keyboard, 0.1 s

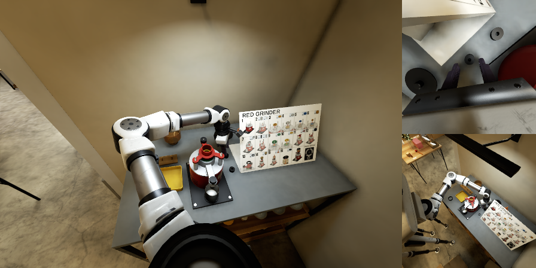R 131 579 487, 22 97 -8, -32 -1 -95, 45. Base. Head 4 44. Camera 633, 0 69 72, 100 0 0

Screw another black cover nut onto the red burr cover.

> d1 f2 s1
